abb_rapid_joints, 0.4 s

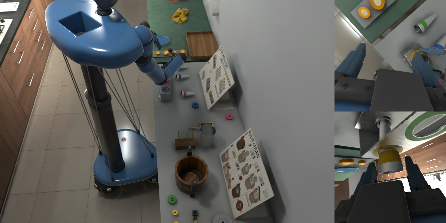R joints -17 25 63 46 -80 96, 543 89 105, -7 72 -69, -100 -9 0, 58. L joints 0 10 115 0 -100 0, 555 216 226, 42 0 -91, 0 -100 0, 94. Torso joints 744. Base. Camera -688 -1220 1587, 46 48 -75, 72 -69 0
T_ROB_R: MoveAbsJ [-16.8,24.5,62.6,45.8,-79.7,96.3], vmax, fine, tool0;
T_ROB_R: g_MoveTo 57.9;
T_ROB_L: MoveAbsJ [0.0,9.9,115.2,0.0,-99.9,0.1], vmax, fine, tool0;
T_ROB_L: g_MoveTo 94.0;
Set_torso [743.7];
Set_base [0.0,0.0,0.0];

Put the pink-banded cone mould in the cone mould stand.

T_ROB_R: MoveAbsJ [-16.4,24.0,65.1,45.6,-81.4,97.5], vmax, fine, tool0;
T_ROB_L: MoveAbsJ [0.0,9.8,115.2,0.0,-100.0,0.1], vmax, fine, tool0;
Set_base [0.2,0.0,0.0];
